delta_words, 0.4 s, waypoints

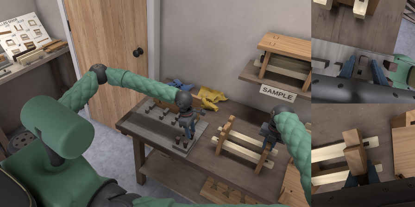R 524 867 727, 0 100 0, 83 0 -55, 20. L 184 910 860, 24 96 -15, -54 0 -84, 40. Base. Camera 989, 0 64 77, 100 0 0

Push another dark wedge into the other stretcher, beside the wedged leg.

R down 2 tipaway 0 close 20 L down 9 near 1 B500500500
